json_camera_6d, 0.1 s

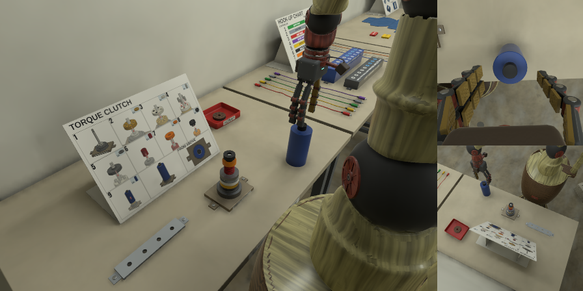R 265 -99 874, 1 80 60, 66 -46 60, 87. Base. Camera 638, -2 -80 -60
{"arm": {"position": [0.265, -0.099, 0.874], "rotation": [-0.755, -0.383, 0.532, 0.655, -0.457, 0.601], "gripper": 0.087}, "base": [0.000, 0.000, 0.000]}

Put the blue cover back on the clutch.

{"arm": {"position": [0.266, -0.094, 0.877], "rotation": [-0.754, -0.384, 0.533, 0.656, -0.458, 0.600], "gripper": 0.087}, "base": [0.000, 0.000, 0.000]}
